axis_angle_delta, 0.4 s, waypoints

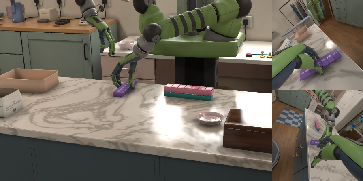R 519 -280 132, 0 0 -100, 50 87 0, 65, tips 19 27 147, 23 107 144, 6 107 144. L 663 -95 22, 0 0 -100, 0 100 0, 40, tips 21 -34 147, 25 -89 145, 6 -88 143. Camera 2174 508 540, -89 -34 -31, -35 94 -3

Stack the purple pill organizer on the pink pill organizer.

right position: 0.0 0.0 0.0; gripper: 6.6; thumb: 0.0 0.0 0.0; index: 0.0 0.0 0.0; middle: 0.0 -0.1 0.0
left position: 0.0 0.6 4.7; rotation: -0.97 -0.14 -0.20 0.1; gripper: 2.6; thumb: 0.0 -0.6 0.0; index: 0.0 0.5 0.0; middle: 0.0 0.3 0.0
